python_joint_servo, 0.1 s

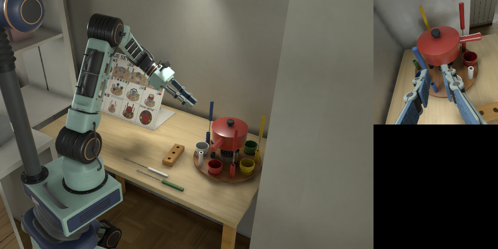R joints -16 28 14 104 -64 77 -48, 538 0 232, 29 -78 -56, -94 -35 0, 24. Torso joints 275. Base. Camera -423 -888 997, 61 57 -56, 69 -72 1
arm.servo_j([-0.282, 0.486, 0.242, 1.821, -1.124, 1.352, -0.844])
arm.gripper.move(0.024)
torso.move(0.275)
base.move(0.000, 0.000, 0.000)

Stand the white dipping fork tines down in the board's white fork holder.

arm.servo_j([-0.212, 0.369, 0.287, 1.907, -0.971, 1.254, -0.910])
